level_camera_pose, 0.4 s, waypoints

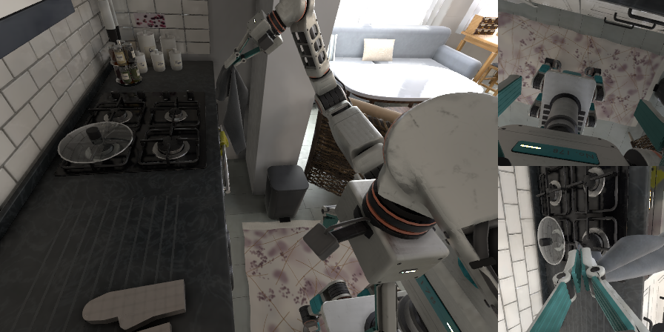R -45 319 827, -71 70 7, 69 67 27, 2. L 163 378 152, 0 100 0, -14 0 99, 144. Camera 1529, 4 69 73, 100 -6 0
R489580457429570507569567527002 L541595288500600500486500599144

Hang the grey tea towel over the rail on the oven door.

R489599473435576508576564510000
